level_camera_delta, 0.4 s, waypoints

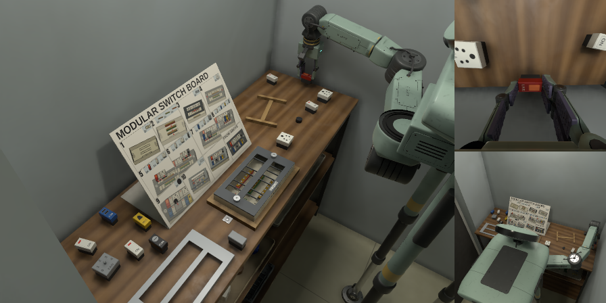R 345 702 1225, 10 98 14, -80 0 59, 44. Base. Camera 1566, 1 69 73, 100 -1 0

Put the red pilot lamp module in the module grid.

R479443459500500500489
